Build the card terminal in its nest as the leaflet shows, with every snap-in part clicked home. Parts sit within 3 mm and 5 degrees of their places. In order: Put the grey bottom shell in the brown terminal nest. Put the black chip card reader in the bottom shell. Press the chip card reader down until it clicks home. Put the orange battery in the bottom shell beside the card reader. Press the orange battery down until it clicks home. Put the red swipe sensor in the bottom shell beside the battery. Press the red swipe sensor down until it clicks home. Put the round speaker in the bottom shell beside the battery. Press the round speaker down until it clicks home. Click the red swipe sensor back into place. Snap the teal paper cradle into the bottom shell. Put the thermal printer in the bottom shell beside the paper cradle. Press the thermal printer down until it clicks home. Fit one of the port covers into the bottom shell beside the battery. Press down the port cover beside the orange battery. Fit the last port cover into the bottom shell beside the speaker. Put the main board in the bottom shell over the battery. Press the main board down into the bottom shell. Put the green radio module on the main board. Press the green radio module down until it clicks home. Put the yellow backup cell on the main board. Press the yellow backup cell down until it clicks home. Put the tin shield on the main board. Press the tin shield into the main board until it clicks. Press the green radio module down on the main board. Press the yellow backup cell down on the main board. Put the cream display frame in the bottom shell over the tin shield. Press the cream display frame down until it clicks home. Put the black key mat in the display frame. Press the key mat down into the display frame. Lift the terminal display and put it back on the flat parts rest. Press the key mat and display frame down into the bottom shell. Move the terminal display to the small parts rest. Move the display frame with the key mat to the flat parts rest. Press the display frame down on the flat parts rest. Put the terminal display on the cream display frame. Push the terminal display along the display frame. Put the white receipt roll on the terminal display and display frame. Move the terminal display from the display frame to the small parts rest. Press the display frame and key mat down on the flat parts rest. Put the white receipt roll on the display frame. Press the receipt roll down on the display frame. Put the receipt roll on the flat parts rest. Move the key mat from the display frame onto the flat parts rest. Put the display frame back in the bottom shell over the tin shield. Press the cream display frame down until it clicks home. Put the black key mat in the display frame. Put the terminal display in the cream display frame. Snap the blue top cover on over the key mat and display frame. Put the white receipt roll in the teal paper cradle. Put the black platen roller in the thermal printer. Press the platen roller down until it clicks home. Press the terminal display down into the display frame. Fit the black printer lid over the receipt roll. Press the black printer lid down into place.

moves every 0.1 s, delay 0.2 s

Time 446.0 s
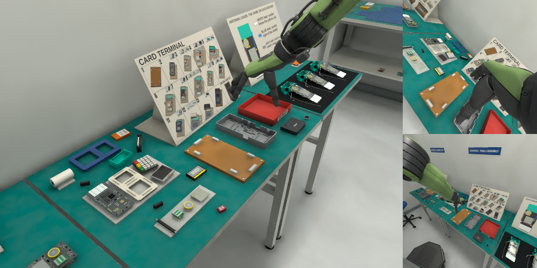C535 R538604441500600499404500529096t515488623i521606624m504606625r487607622e605498428

hold
B504500495
B513500481
B526499462
B536498445
R498502502 B543498437
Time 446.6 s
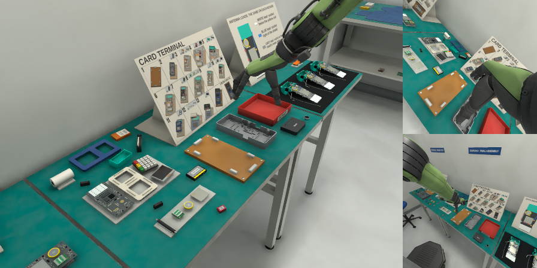C535 R540604443500600500405500532096t515488623i521606624m504606625r487607622e605498428

B544498437
B540498442
B531498452
B519499471
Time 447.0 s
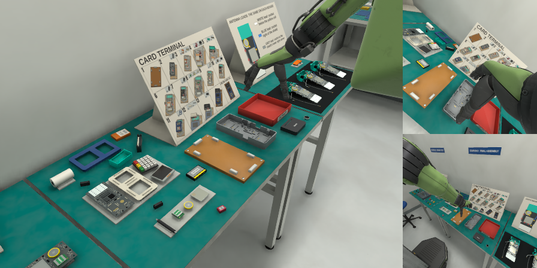C535 R549605456500600499412500548096t515488623i521606624m504606625r487607622e611498429

hold
R500498498
hold
hold
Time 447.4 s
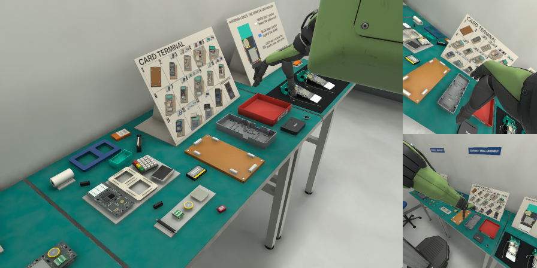C535 R554605460500600499416500555096t515488623i521606624m504606625r487607622e615498429

hold
hold
hold
hold
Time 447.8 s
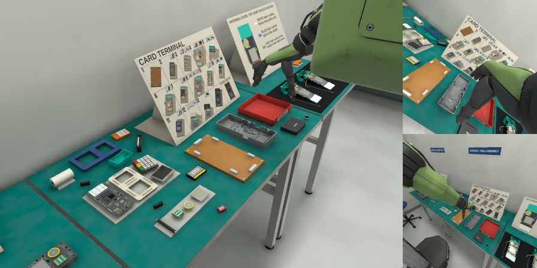C535 R554604460500600499416500554096t515488623i521606624m504606625r487607622e615498429

R499498501500497500500
R498496504501493499500
R496493508501488499500
R495490510501485499500
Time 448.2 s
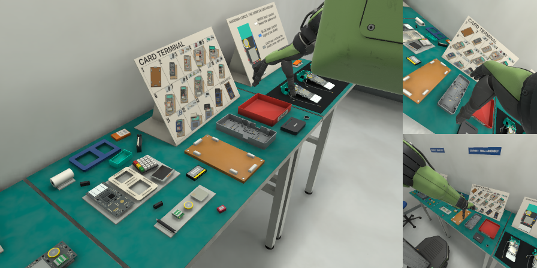C535 R554604460500600500415500552096t515488623i521606624m504606625r487607622e614498429

R495489510501483499500
R495488509501483499500
R495487508501483499500
R495486508501483498500
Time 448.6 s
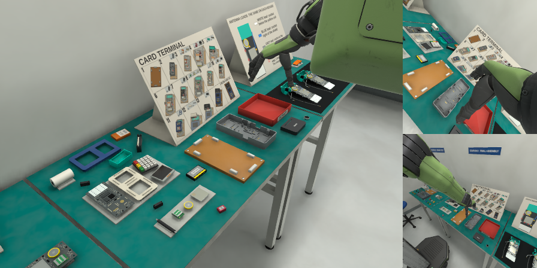C535 R553600464501600501405501532096t515488623i521606624m504606625r487607622e610494432

R495486508500483498500
R494485508500483499500
R494484507500483500500
R494483506501483499500
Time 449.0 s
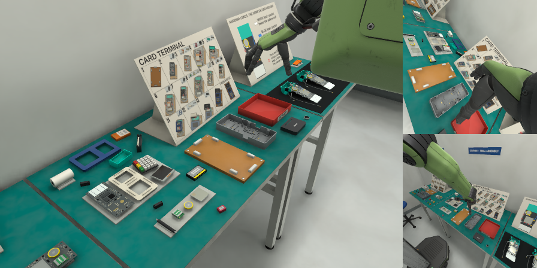C535 R551594468503600502400502508096t515488623i521606624m504606625r487607622e603488436

R494482505500483499500
R493482505500483499500
R493482505500483500500
R493481504499483500500
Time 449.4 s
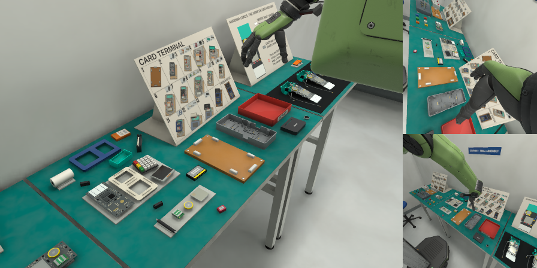C535 R549587471503600504401503483096t515488623i521606624m504606625r487607622e597484438

R493479503499483500500
R493478503499483500500
R493478503499483500500
R493479502499483499500
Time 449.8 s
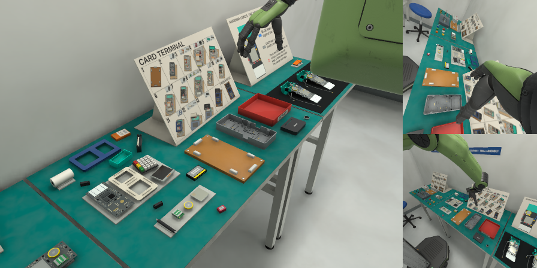C535 R546579473502600504409503460096t515488623i521606624m504606625r487607622e590480440

R493477502499483500500
R493476501498483500500
R492475499498484500500
R491475498498484500500
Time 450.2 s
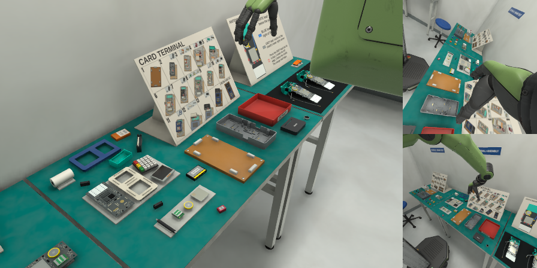C535 R544570475501600503421502438096t515488623i521606624m504606625r487607622e582476441

R493479498498487500500
R495484498499490500500
R497491499499495500500
hold
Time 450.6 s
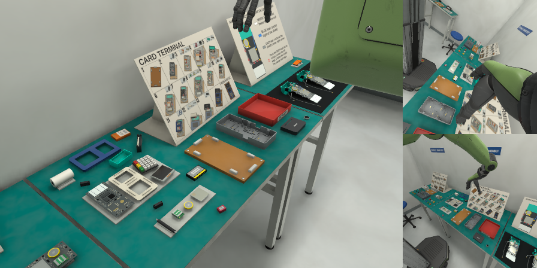C535 R541560475500600500436500423096t515488623i521606624m504606625r487607622e574473441

hold
hold
R500501500
R500504500
R500508499
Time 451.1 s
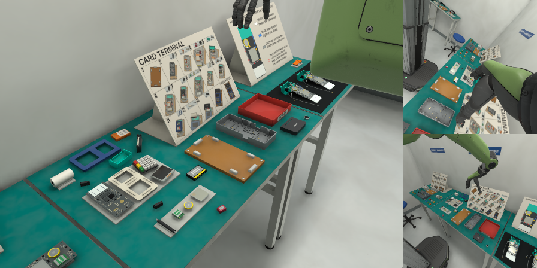C535 R540559475500600499438500421096t515488623i521606624m504606625r487607622e573472441

R500512500e499512500
R500516500e499517500
R500521500e499522500
R499523501e499522500
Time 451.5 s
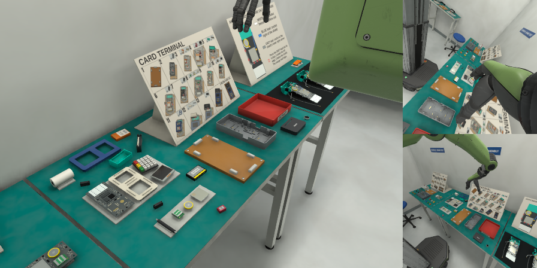C535 R540562475500600500438500421096t515488623i521606624m504606625r487607622e573474441

R499527500e499524500
R499529500e499525500
R500526500e499524500
R500524500e499523500
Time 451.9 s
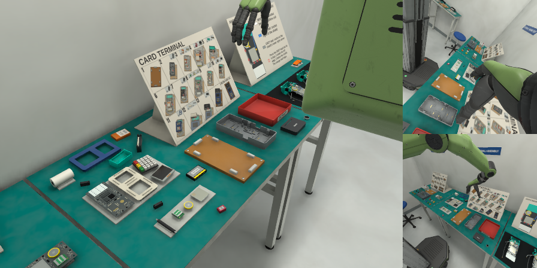C535 R540572475501600500438500422096t515488623i521606624m504606625r487607622e573484441

R500523501e499523500
R499525501e499523500
R499524500e499523500
R499524500499499500500e499523500
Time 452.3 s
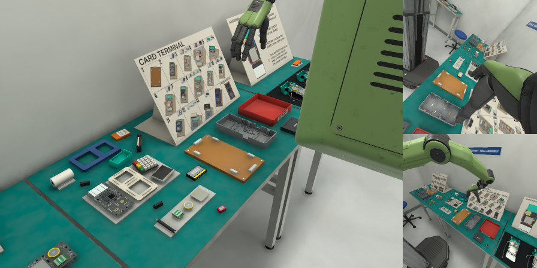C535 R540583475501600500438500422096t515488623i521606624m504606625r487607622e573494441

R499524501e499523500
R500524501e500523500
R500524500e501523500
R500524500e501523500
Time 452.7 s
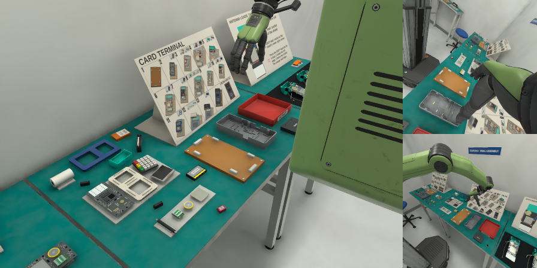C535 R540593475501600500439501421096t515488623i521606624m504606625r487607622e572504441

R499524501e500523500
R499524501e500523500
R499524500e500523500
R499523500e501523500
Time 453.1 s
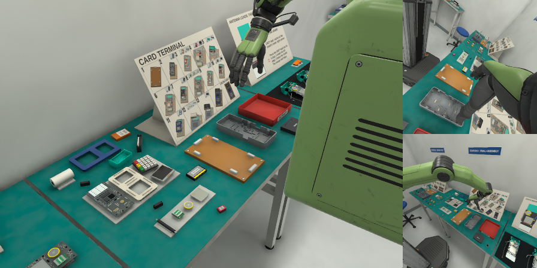C535 R541603475501600500439501421096t515488623i521606624m504606625r487607622e573514441

R500524501e501523500
R500524501e501523500
R500524500e501523500
R499524500e500523500
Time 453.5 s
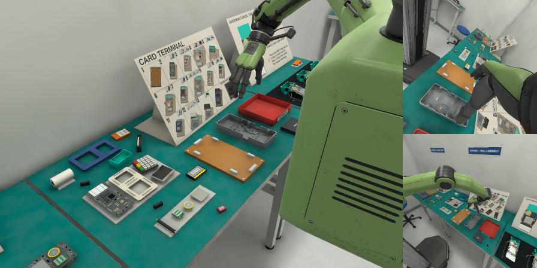C535 R540612475501600500439501421096t515488623i521606624m504606625r487607622e573524441

R499524500e500523500
R499524501e500523500
R500523501e500523500
R500521501e501522500
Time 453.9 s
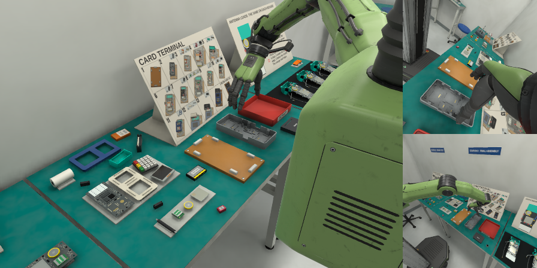C535 R540622475501600500439501421096t515488623i521606624m504606625r487607622e573534441

R499517500e501521500
R499513500e501515500
R500508500
hold
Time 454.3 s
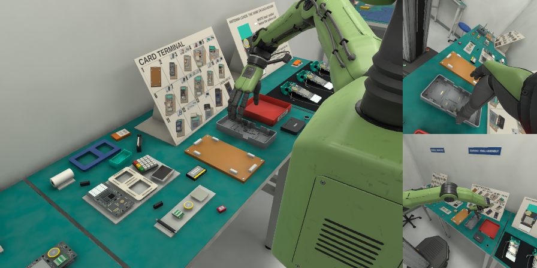C535 R540631475501600499439500421096t515488623i521606624m504606625r487607622e573544441

R500501499
hold
hold
R500501500
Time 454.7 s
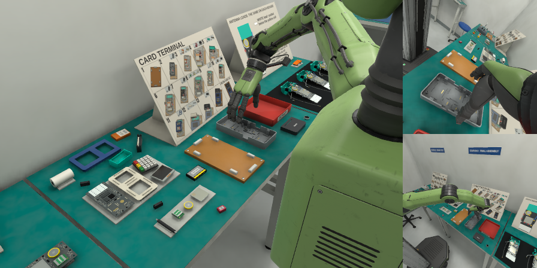C535 R540633475501600500439500421096t515488623i521606624m504606625r487607622e573546441

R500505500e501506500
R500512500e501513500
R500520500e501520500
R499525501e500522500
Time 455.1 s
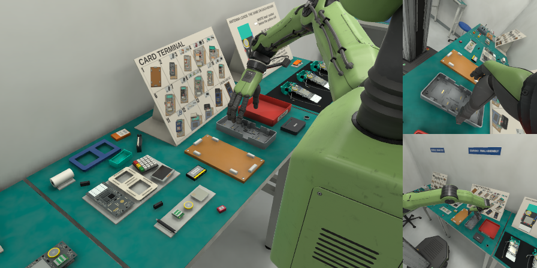C535 R540635475501600499439500421096t515488623i521606624m504606625r487607622e573546441

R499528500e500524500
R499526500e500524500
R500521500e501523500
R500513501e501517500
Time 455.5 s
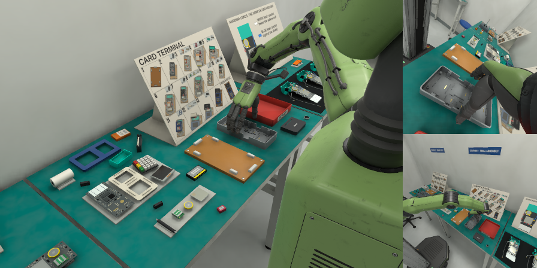C535 R540645475501600500439501421096t515488623i521606624m504606625r487607622e573556441

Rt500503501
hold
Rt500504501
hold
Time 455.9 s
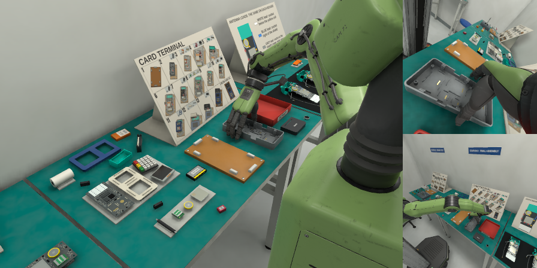C535 R540650475501600500439500421096t515486623i521606624m504606625r487607622e572563441

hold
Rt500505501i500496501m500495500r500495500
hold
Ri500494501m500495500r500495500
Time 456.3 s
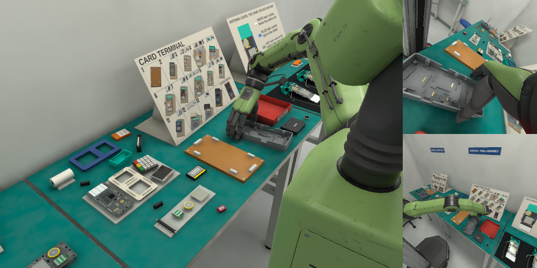C535 R540650475501600499439500421096t515490623i521605624m504606625r487606622e573562441

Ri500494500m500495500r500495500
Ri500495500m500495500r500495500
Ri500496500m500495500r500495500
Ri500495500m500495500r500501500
